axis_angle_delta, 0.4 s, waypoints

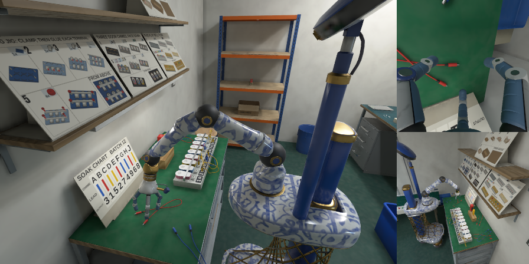R 588 206 86, 3 37 -93, 52 78 33, 94, tips 0 -60 147, 46 26 147, -45 26 147. Base. Camera 169 837 837, 23 -87 -43, -97 -26 0

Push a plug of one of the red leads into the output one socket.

position: 0.8 -2.9 0.5; rotation: 0.27 0.33 -0.90 32.0; gripper: 6.1; thumb: 0.0 1.4 0.0; index: -1.7 -1.0 -1.2; middle: 1.7 -1.0 -1.3
base: 0.0 0.0 0.0
